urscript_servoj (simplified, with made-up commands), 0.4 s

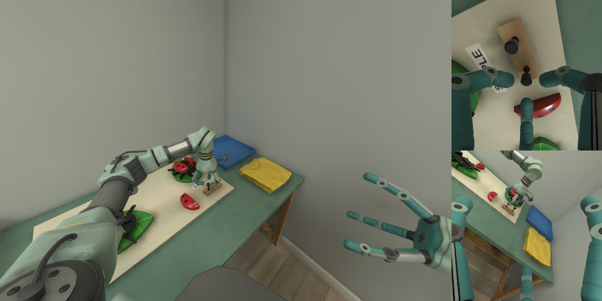R joints 33 53 -17 126 -81 57 -149, 426 -120 292, 23 97 -12, 96 -20 18, 142, tips 0 -82 147, 71 41 147, -71 41 147. L joints 70 51 -65 88 -145 122 -107, 530 362 75, 0 1 -100, -13 -99 -1, 36, tips 0 26 133, 22 -13 133, -22 -13 132. Torso joints 267. Base. Camera 105 42 584, 75 40 -53, 47 -88 0
right: servoj([0.5706, 0.9198, -0.3027, 2.1985, -1.4161, 1.0002, -2.5932])
right: rq_move(0)
right: set_thumb([0.000, -0.082, 0.147])
right: set_index([0.071, 0.041, 0.147])
right: set_middle([-0.071, 0.041, 0.147])
left: servoj([1.2209, 0.8976, -1.1295, 1.5346, -2.5385, 2.1357, -1.8691])
left: rq_move(190)
left: set_thumb([0.000, 0.026, 0.133])
left: set_index([0.022, -0.013, 0.133])
left: set_middle([-0.022, -0.013, 0.132])
set_torso([0.267])
set_base([0.000, 0.000, 0.0000])

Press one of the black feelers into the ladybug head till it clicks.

right: servoj([0.5707, 0.9193, -0.3030, 2.1974, -1.4156, 1.0008, -2.5944])
left: servoj([1.2120, 0.8914, -1.1291, 1.5263, -2.5391, 2.1226, -1.8643])
left: set_index([0.022, -0.014, 0.133])
left: set_middle([-0.022, -0.014, 0.132])
set_base([0.000, 0.000, -0.0003])
